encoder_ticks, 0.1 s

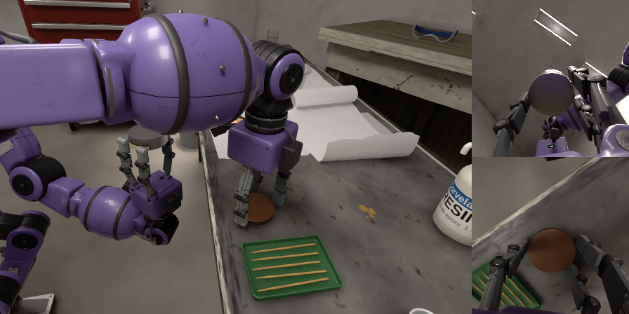R joints 135 61 -97 61 -73 84 -108, 778 -225 802, -1 0 -100, 71 71 0, 74. L joints 70 -14 7 54 163 -98 23, 588 -91 861, 0 0 100, -70 -71 0, 69. Torso joints 207. Camera 657 -597 1169, 17 81 -56, 98 -17 5
3582,2743,946,2738,1222,3009,814,74,2840,1891,2124,2667,3898,932,2304,69,207

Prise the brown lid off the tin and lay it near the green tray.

3580,2744,947,2743,1220,3004,818,90,2839,1891,2124,2667,3898,932,2304,57,208
